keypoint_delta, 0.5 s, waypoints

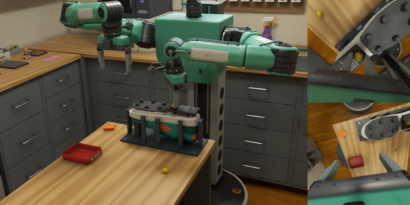R -161 390 1332, 0 100 0, 87 0 -49, 110. L 59 521 1281, 0 100 -1, -23 1 97, 32. Base. Camera 1547, -1 37 93, 100 4 0

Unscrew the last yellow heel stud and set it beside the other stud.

R500500500501500500501500500 L500499500507501472494501527 B500500500
